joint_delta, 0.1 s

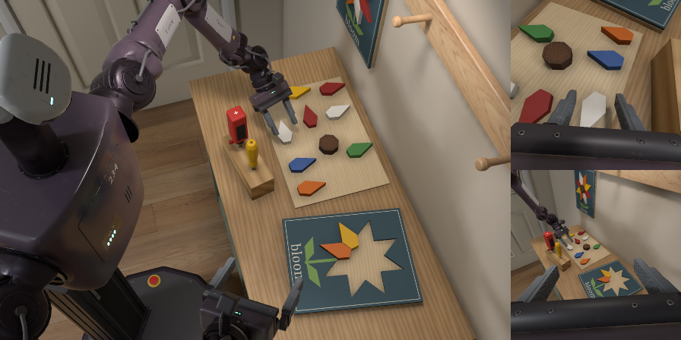R joints 49 62 -27 127 -56 24 -110, 424 -52 487, 14 91 -39, 99 -10 14, 110. L joints 45 90 -118 74 24 42 -114, 318 550 64, 54 -46 -71, -64 -76 0, 56. Torso joints 840. Base. Camera 525 -348 1340, -17 49 -86, 96 26 -4

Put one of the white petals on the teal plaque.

R499501501501501500501500 L497497497498508495503500 B500500500
